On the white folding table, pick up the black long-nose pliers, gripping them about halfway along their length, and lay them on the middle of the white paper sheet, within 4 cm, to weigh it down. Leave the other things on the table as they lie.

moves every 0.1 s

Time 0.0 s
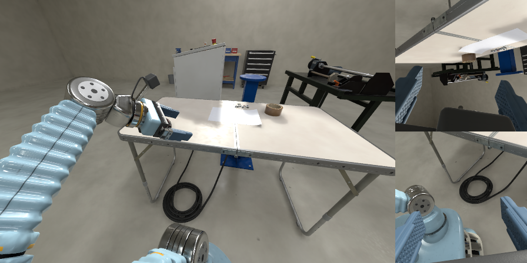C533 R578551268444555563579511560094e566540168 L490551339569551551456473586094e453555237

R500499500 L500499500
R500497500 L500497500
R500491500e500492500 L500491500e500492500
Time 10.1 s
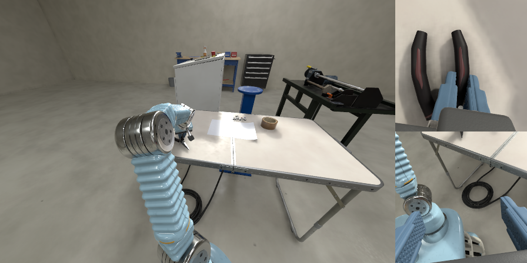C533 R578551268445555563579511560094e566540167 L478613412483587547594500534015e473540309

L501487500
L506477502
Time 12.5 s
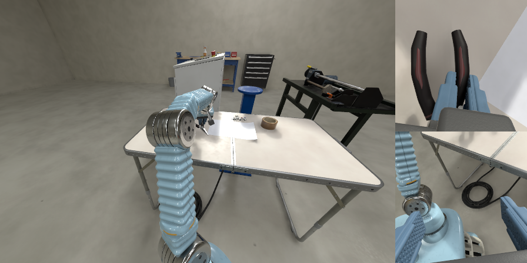C533 R577551268445555563579511560094e566540167 L508596423492587549599500517015e485542318

L556496516500519500500
L555497515501520500500
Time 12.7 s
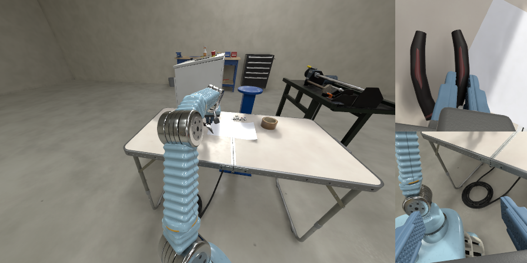C533 R577551268445555563579511560094e566540167 L522595427500587549600500500015e491544322

L555499515501520500500
L556501515501520500500
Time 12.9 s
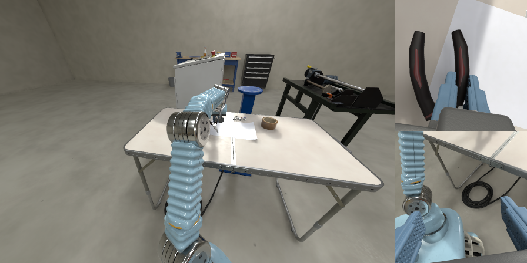C533 R577551268445555563579511560094e566540167 L531595429505587550599500489015e496546326

L557504516500519500500
L555508516500517500500
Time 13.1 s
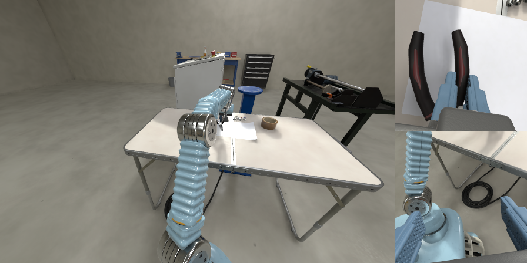C533 R577551267445555563579511560094e566540167 L545597433513587548596500473015e501550331

L554512517501515499500
L547519518501511499500
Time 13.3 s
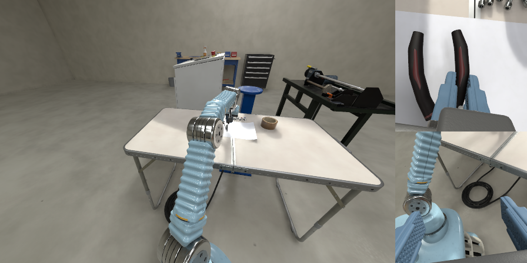C533 R577551267445555563579511560094e566540167 L556600436518587546593500464015e508556337

L541523518501507500500
L527524515
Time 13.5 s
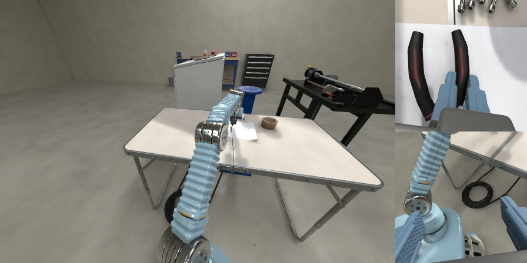C533 R577551267445555563579511560094e566540167 L563606440519587545592500460015e514563342

L517521512
L506515507501500499500
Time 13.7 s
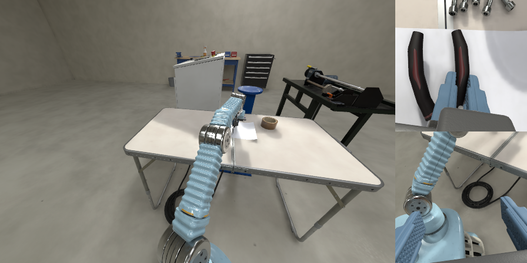C533 R577551267445555563579511560094e566540167 L566610442520587546592500460015e517568344

L502510502
L499503499
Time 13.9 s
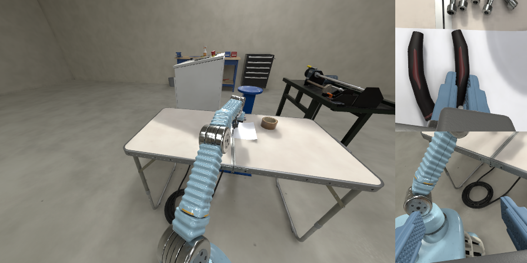C533 R577551267445555563579511560094e566540167 L566613443520587546592500460015e517569345

hold
L499498499
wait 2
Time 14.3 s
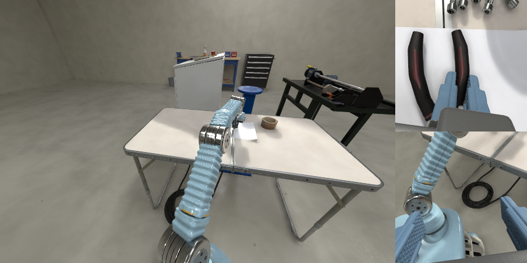C533 R577551267445555563579511560094e566540167 L566613443520587546592500460015e517569345

L500498499500500500512
hold
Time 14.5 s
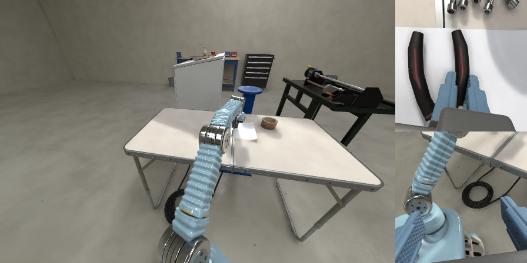C533 R577551267445555563579511560094e566540167 L566613443520587546592500460015e517569345

hold
L499498499
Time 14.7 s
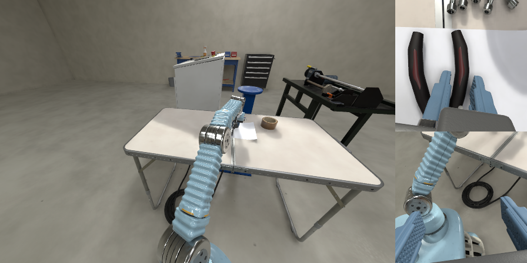C533 R577551267445555563579511560094e566540167 L566613443520587546592500460027e517569345

L499494499
L499486499
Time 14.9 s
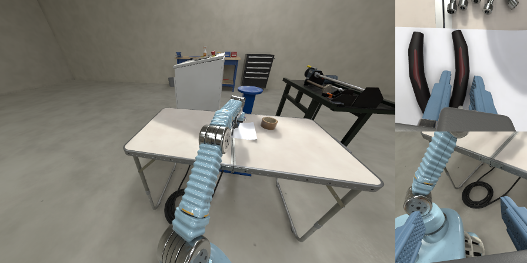C533 R577551267445555563579511560094e566540167 L566612443520587546592500460027e517569345

L497476493500500500540
L493466483500500500540
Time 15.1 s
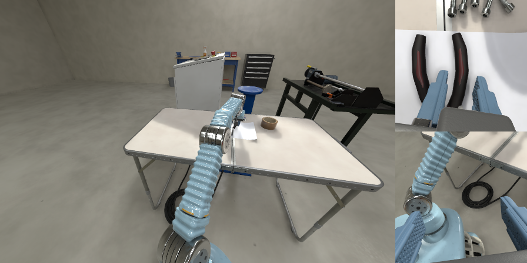C533 R577551267445555563579511560094e566540167 L566610443520587546592500460034e517568345

L487460471500500500540
L483459461500500500539
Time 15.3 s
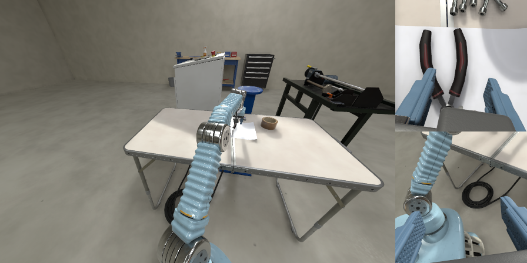C533 R577551267444555563579511560094e566540167 L564601437520587546592500460070e514562340

L480464457
L480469456
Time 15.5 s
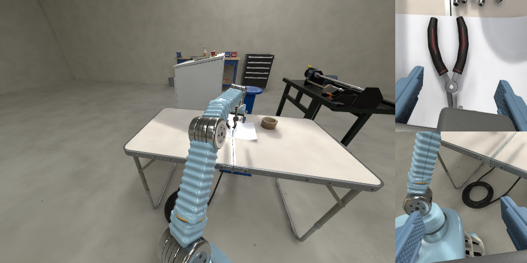C533 R577551267444555563579511560094e566540167 L560594429520586546592500460094e508553333

L482476462
L487483471
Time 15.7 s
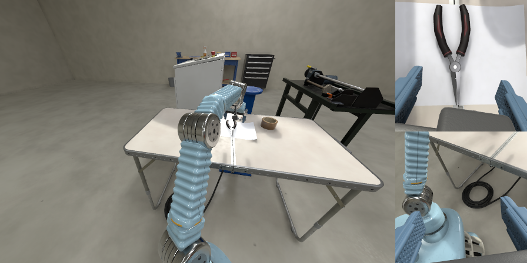C533 R577551268444555563579511560094e566540167 L557590423520586546592500460094e501547327

L492490483
L497495492
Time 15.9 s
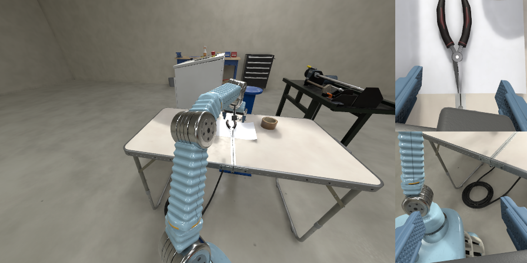C533 R577551268444555563579511560094e566540167 L554587417520586546592500460094e498545324

hold
L499498499
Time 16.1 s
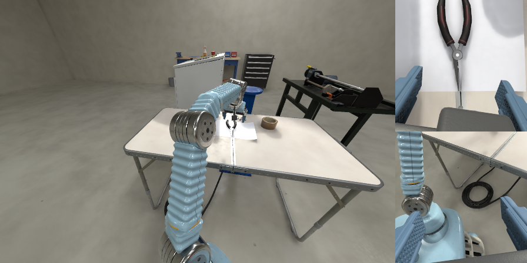C533 R577551268444555563579511560094e566540167 L554587417520587546592500460094e498545324

L499498499
hold
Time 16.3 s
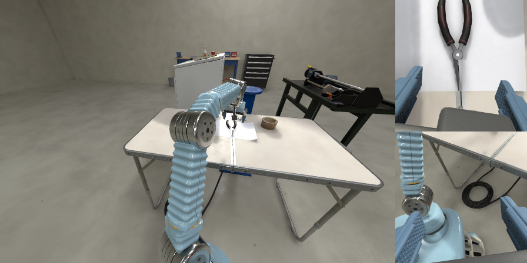C533 R577551268444555563579511560094e566540167 L554587417520587546592500460094e498545324

hold
hold
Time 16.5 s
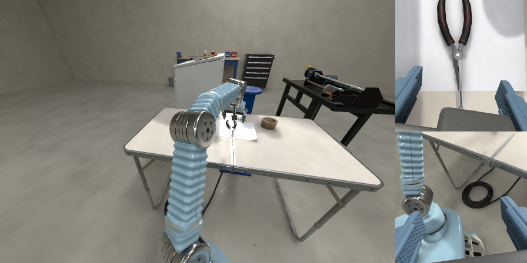C533 R577551268445555563579511560094e566540167 L554587417520587546592500460094e498545324

hold
hold
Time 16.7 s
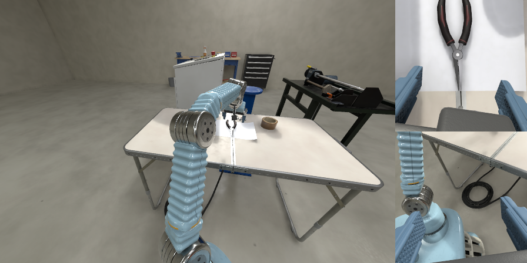C533 R577551267445555563579511560094e566540167 L554587417520587546592500460094e498545324

hold
hold
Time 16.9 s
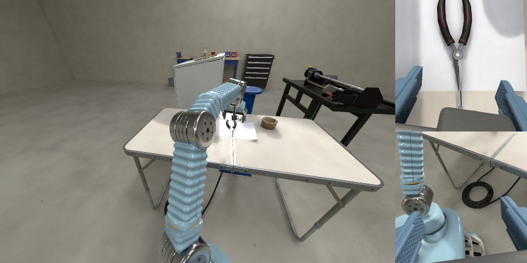C533 R577551267445555563579511560094e566540167 L554587417520587546592500460094e498545324

done
